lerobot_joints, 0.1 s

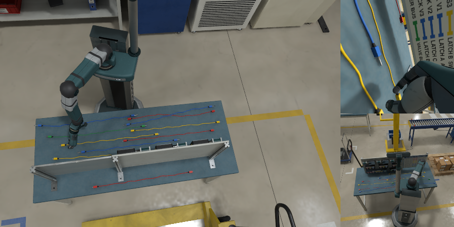R joints 19 74 103 -43 -49, 569 -189 941, 15 -53 -84, 95 31 -3, 8, tips 15 30 124, 15 64 125, 6 44 74. Torso joints 936. Base. Camera 970 397 2802, -38 5 -92, -13 98 11
{"j1.pos": 18.8, "j2.pos": 73.7, "j3.pos": 102.7, "j4.pos": -43.0, "j5.pos": -48.9, "grip.pos": 9, "thumb_x.pos": 15.0, "thumb_y.pos": 30.5, "thumb_z.pos": 123.7, "index_x.pos": 15.5, "index_y.pos": 63.7, "index_z.pos": 124.8, "middle_x.pos": 6.4, "middle_y.pos": 43.9, "middle_z.pos": 73.9, "t1.pos": 936.1, "forward.pos": 0.0, "left.pos": 0.0, "turn_left.pos": 0.0}

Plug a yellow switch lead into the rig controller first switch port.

{"j1.pos": 12.8, "j2.pos": 74.0, "j3.pos": 103.5, "j4.pos": -45.7, "j5.pos": -46.7, "grip.pos": 6, "thumb_x.pos": 15.5, "thumb_y.pos": 31.6, "thumb_z.pos": 123.8, "index_x.pos": 15.4, "index_y.pos": 62.8, "index_z.pos": 125.1, "middle_x.pos": 6.1, "middle_y.pos": 43.8, "middle_z.pos": 73.9, "t1.pos": 936.1, "forward.pos": 0.0, "left.pos": 0.0, "turn_left.pos": 0.0}
